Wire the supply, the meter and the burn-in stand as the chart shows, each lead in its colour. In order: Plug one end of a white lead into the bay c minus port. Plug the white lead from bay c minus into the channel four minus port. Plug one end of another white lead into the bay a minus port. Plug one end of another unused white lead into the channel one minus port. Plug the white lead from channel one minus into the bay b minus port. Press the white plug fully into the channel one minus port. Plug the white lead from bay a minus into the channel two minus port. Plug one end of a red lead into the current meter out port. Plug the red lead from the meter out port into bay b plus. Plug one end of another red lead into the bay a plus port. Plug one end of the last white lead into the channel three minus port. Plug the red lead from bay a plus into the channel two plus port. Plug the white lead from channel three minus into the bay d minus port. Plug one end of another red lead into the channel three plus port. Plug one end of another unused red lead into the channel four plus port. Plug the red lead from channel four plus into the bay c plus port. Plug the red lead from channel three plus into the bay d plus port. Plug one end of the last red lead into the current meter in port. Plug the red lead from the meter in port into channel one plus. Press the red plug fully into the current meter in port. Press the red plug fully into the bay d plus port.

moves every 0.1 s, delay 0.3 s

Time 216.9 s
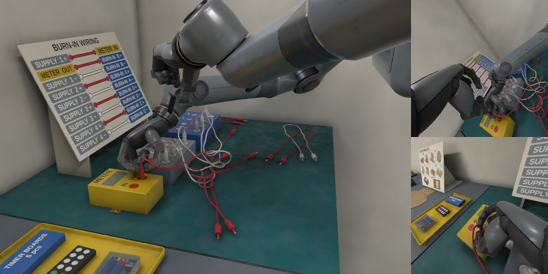C520 R470590435513572432401514495004t518532608i525561609m506544571r487540565e572547504 L489541425481590539543544421007t517470608i525437609m506456575r487460566e546491308

R499484505t500501500i500499500
R500479509501500500500i500499500
R503475514503501501500
R509472522507502502500
R515472530511503503500
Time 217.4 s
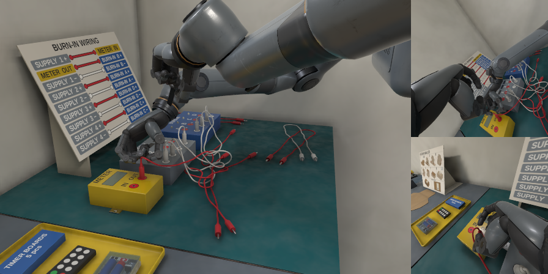C520 R470583437513572432401514495008t517530608i525564609m506544575r487540566e572545506 L489541425481590540543544421007t517470608i525437609m506456575r487460566e546491308

R520475536515504503500
R523479539517505503500
R524484540518505503500
R524487540518505503500
R525490541518505503500
